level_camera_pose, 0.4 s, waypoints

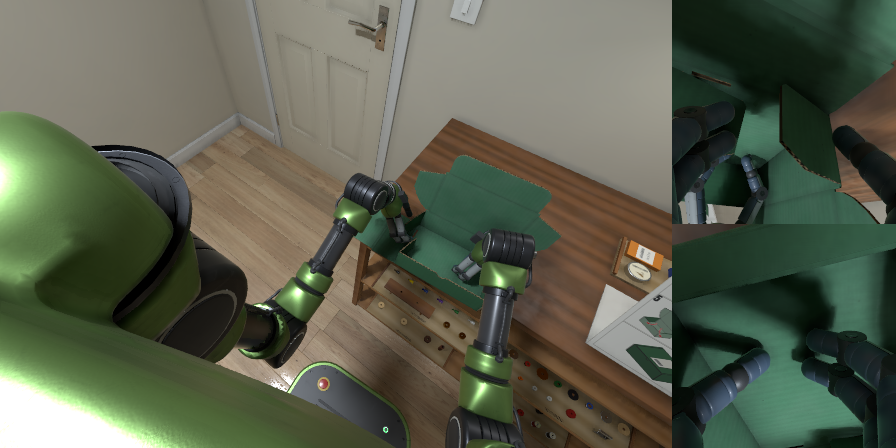R 345 732 342, -15 98 9, -67 -4 -74, 23, tips 0 -18 143, 12 24 144, -12 19 146. L 198 697 446, 52 85 -13, 24 0 97, 69, tips 0 44 145, 12 -43 147, -12 -42 146. Base. Head 33 57. Camera 1550, 0 84 54, 100 0 0
R586683336485598509433496426023t500500500i500500500m500500500 L549674361552585487524500597069t500500500i500500500m500500500 B500500500 E500500

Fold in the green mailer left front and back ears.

R586687335484598509433495426024t500499501i500498502m500501500 L560675352552584486525500597076t500503500i500497500m500496500
